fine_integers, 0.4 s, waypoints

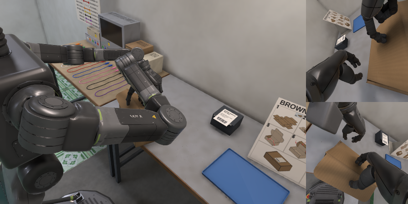R 431 -4 968, -26 8 -96, 92 -28 -27, 62, tips 15 8 124, 24 86 125, 6 85 125, -10 40 66, -22 39 59. L 578 43 922, 1 -1 -100, -29 96 -1, 24, tips 15 -27 124, 24 -66 125, 6 -66 125, -10 -41 67, -21 -39 60. Base. Camera -44 -578 1555, 56 55 -61, 73 -68 6
43058,-380,96761,-23364,-17353,2301,6192,1534,843,12434,2353,8550,12526,640,8520,12518,-975,3985,6571,-2156,3900,5929,57781,4294,92250,-4544,31034,-159,2371,1484,-2736,12441,2396,-6566,12535,590,-6647,12486,-956,-4059,6676,-2135,-3916,5961,0,0,0

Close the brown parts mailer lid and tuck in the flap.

43057,-402,96700,-23360,-17341,2316,6075,1592,953,12434,2351,8584,12526,633,8534,12532,-978,3991,6563,-2138,3900,5915,56376,-160,91524,-3264,31213,44,2412,1483,-2706,12381,2396,-6582,12539,583,-6704,12560,-959,-4045,6670,-2101,-3905,5960,5,-2,-4
